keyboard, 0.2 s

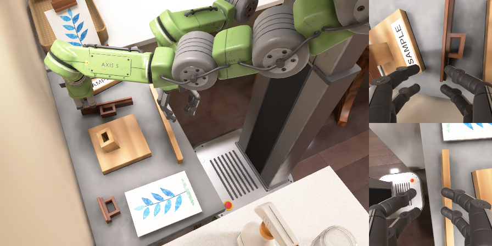R -12 733 540, 12 92 -36, -95 -1 -32, 40, tips 18 -30 147, 18 26 147, -18 26 147, -18 -26 147. L -307 733 610, -13 93 36, 25 38 -89, 40, tips 18 30 147, 18 -26 147, -18 -26 147, -18 26 147. Base. Camera 815, 0 83 56, 100 0 0

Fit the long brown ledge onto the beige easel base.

R> x16 thumb 0 4 -3 index 0 -15 -5 middle 0 -15 -5 ring 0 15 -5 L> x16 thumb 0 -5 -3 index 0 15 -6 middle 0 15 -6 ring 0 -15 -6
